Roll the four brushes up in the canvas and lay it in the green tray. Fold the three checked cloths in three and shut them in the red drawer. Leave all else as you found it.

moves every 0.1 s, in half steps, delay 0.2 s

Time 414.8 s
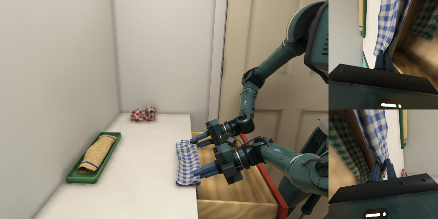C519 R525601447411544507456410503014e602549507 L521601397411544507544590496003e571551322

R500500500500500500497
hold
R500500500500500500497
hold
R504498500 L504498498
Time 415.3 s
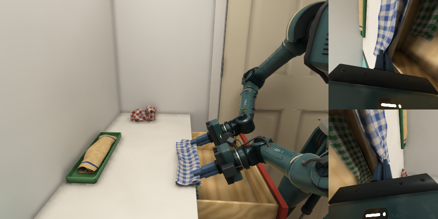C519 R525601447411544507456410503004e602549507 L521601397411544507544590496003e571551322

R510496499 L510498499
R518494500500502502500 L518496498500498500500e500500498
R524492498 L524492498
R530492499 L528492497
R532494499500500498500 L532494497500500498500
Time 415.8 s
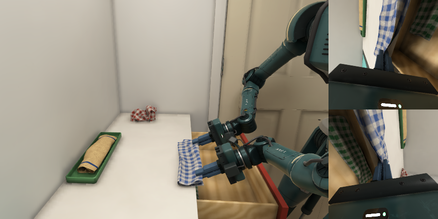C519 R528601447410544507456410503003e603549507 L524601397411544507544590497003e572551322

R532496499498500496500 L532496499500500496500
R532498499498500496500 L532500499500500496500
R532502501500500496500 L532502501500500496500
R530506503501500494500 L530504503499500494500
R528510505499500490500 L529510507499500490500
